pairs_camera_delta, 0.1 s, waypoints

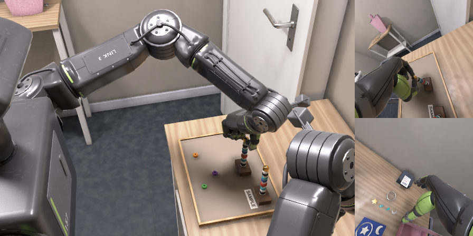R 280 166 609, 5 74 67, 98 -15 9, 96, tips 15 -12 123, 21 106 124, 4 106 125, -13 107 122, -28 104 102. L 171 65 1011, 5 74 68, 43 59 -68, 2, tips 18 -34 105, 19 -58 107, 7 -43 70, -10 -40 62, -21 -39 56. Base. Camera 853, -5 -74 -67

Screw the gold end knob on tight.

R: position x=+0 y=-1 z=+0 rotation rx=+0.0 ry=+0.1 rz=-0.1 | L: position x=+1 y=-1 z=+1 rotation rx=+1.3 ry=+19.8 rz=+17.6 grip=-2 thumb thumb_x=+0 thumb_y=-5 thumb_z=-2 index index_x=+1 index_y=+6 index_z=-2 middle middle_x=+0 middle_y=+0 middle_z=-3 ring ring_x=+0 ring_y=+0 ring_z=-3 little little_x=+1 little_y=-1 little_z=-1 | base forward=+0 left=+0 turn_left=+0.0
